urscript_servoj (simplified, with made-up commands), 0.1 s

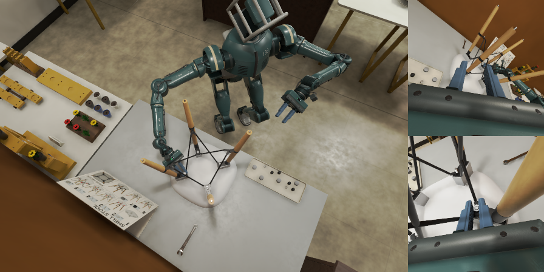R joints 76 84 -93 71 -26 37 -75, 541 -547 832, 78 36 -51, 41 -91 -2, 12. L joints 92 39 -73 110 -105 33 52, 509 -34 1085, 48 -84 -25, -69 -54 49, 34. Torso joints 261. Base. Camera 881 -469 2003, -40 7 -91, 30 95 -6
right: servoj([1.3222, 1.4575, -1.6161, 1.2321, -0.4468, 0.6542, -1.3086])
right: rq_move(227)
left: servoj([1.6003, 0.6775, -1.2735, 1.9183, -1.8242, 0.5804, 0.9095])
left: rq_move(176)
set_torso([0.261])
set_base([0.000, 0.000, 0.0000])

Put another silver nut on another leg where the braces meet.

right: rq_move(192)
